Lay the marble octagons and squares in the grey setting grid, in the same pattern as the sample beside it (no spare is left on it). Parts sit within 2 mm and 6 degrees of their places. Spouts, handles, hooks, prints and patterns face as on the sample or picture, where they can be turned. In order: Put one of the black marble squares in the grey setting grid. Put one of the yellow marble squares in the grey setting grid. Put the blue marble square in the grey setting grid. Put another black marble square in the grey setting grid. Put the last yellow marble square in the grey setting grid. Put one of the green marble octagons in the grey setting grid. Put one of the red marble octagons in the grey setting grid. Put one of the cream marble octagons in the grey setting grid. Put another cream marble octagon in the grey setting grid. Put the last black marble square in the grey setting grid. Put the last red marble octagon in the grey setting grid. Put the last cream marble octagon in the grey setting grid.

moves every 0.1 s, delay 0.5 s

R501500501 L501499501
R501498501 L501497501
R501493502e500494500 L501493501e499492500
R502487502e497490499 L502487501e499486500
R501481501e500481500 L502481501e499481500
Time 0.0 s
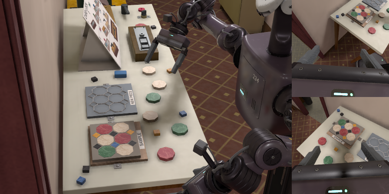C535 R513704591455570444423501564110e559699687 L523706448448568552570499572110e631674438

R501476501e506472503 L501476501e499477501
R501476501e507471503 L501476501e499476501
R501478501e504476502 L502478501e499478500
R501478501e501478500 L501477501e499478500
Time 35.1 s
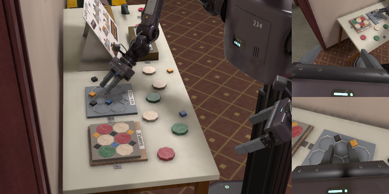C535 R458750626432562460450500586034e522643693 L559668452434568532543499590110e665636478

R495499515500518499500
R495500515500518500500
R496500515500518500500
R496500515501517500500
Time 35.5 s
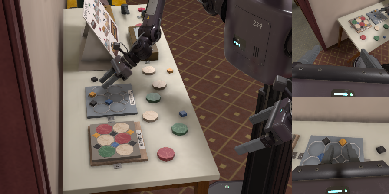C535 R456750633424561480475500597034e523646693 L559668452434568532543499590110e665636478

R495499515501517500500
R495500515500518500500
R495500515500518500500
R496500516500518500500
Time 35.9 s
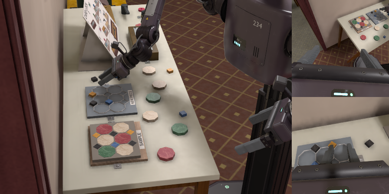C535 R453750639421562502503501600034e523651694 L559668452434568532543499590110e665636478

R496500516500518500500
R496501515500518499500
R496501515500518499500
R496500514500517500500
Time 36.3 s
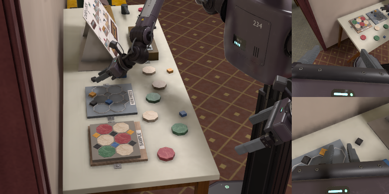C535 R451750646425561523529500596034e523660694 L559668452434568532543499590110e665636478

R496500509500514500500e507556478
R497501509501512500500e519562478
R500504514501512500500e525555479
R499505520501514500500e518538481
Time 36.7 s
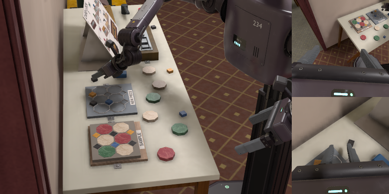C535 R448750652434562542554501584034e521677690 L559668452434568532543499590110e665636478

R496507523501515499500e507520485
R495510517500510500500e499501497
R497512510e495488508
R499507506e496488508
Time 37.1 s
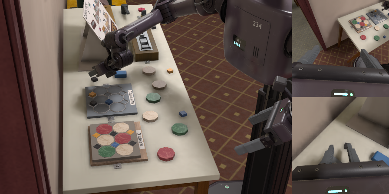C535 R446750656444562555570501571034e527701681 L559668452434568532543499590110e665636478

R500502503500500500500e498495502
hold
hold
R501504499
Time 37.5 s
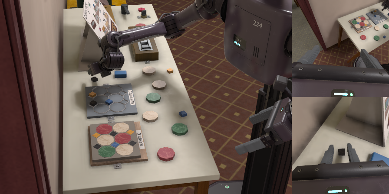C535 R444754664455562564582500558034e529704679 L559668452434568532543499590110e665636478

R501509499
R501510500
R501509501
R501507501
